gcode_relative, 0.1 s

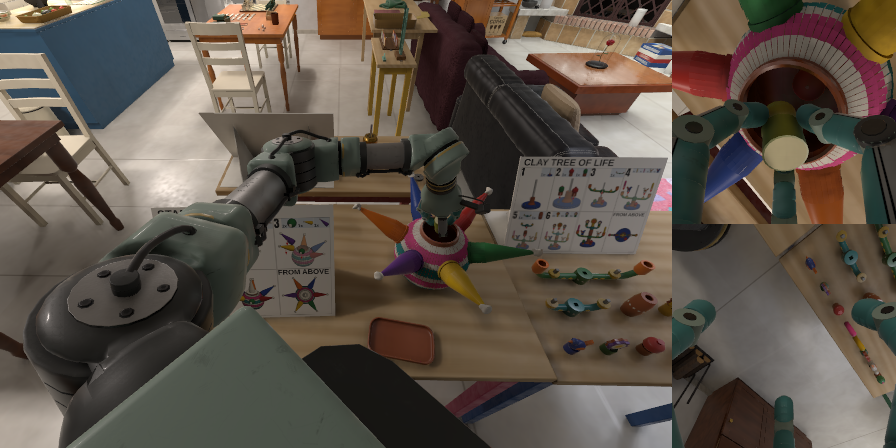R 592 -205 464, -1 0 -100, 91 -41 -1, 110, tips 0 -63 147, 55 31 147, -54 31 147. L 621 193 193, 28 -13 -95, -81 -56 -16, 27, tips 0 19 146, 19 -11 146, -21 -12 146. Base. Head 43 47. Camera 86 55 720, 50 46 -73, 68 -73 0

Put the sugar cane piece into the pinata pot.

T1 G91 G1 X0.0 Y0.0 Z0.0 A0.0 B0.0 C0.0 S110.2
T2 G91 G1 X-0.1 Y0.4 Z1.3 A0.0 B0.0 C0.0 S12.3
T2 M100 (thumb) 0.0 3.4 1.0
T2 M100 (index) 4.6 -2.2 2.7
T2 M100 (middle) -5.2 -3.6 2.1
